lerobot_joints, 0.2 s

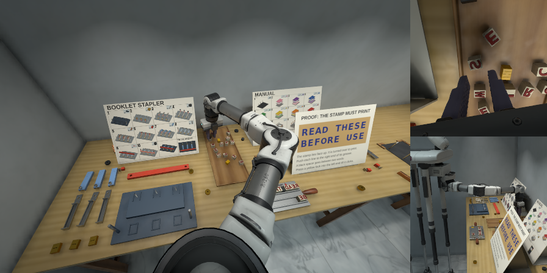R joints 35 92 -96 75 -87 85 13, 850 22 855, -1 -1 -100, 46 -89 1, 28. Torso joints 622. Base. Camera 252 7 1418, 72 6 -69, 8 -100 0
{"j1.pos": 35.3, "j2.pos": 91.8, "j3.pos": -96.1, "j4.pos": 75.5, "j5.pos": -86.9, "j6.pos": 85.3, "j7.pos": 12.5, "grip.pos": 25, "t1.pos": 622.1, "forward.pos": 0.0, "left.pos": 0.0, "turn_left.pos": 0.0}

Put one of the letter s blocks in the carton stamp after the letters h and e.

{"j1.pos": 33.7, "j2.pos": 91.4, "j3.pos": -96.2, "j4.pos": 73.3, "j5.pos": -87.1, "j6.pos": 84.8, "j7.pos": 14.0, "grip.pos": 25, "t1.pos": 622.1, "forward.pos": -0.1, "left.pos": -0.1, "turn_left.pos": 0.0}
